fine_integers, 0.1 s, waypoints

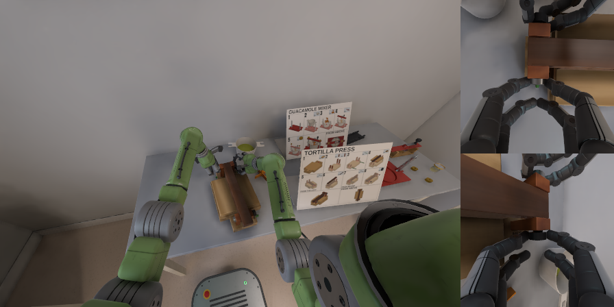R 601 -172 93, 64 36 -68, 71 6 70, 24, tips 18 -18 147, 18 21 147, -18 19 146, -18 -20 147. L 590 -44 92, 3 -31 -95, -100 -9 0, 18, tips 18 17 146, 18 -17 147, -18 -7 142, -18 6 143. Base. Camera 111 -18 730, 66 -15 -74, -22 -98 0
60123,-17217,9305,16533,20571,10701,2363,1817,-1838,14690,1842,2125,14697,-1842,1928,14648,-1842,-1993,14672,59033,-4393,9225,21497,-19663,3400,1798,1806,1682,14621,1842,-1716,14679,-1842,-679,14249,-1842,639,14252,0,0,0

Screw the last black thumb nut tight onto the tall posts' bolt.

60159,-17257,9286,19925,23023,7369,500,1815,925,13253,1842,-1710,12582,-1842,-1716,12604,-1842,1741,12590,59034,-4446,9321,21467,-19670,3447,386,1813,686,14226,1742,37,13909,-1842,-328,14075,-1842,293,14080,2,2,-2
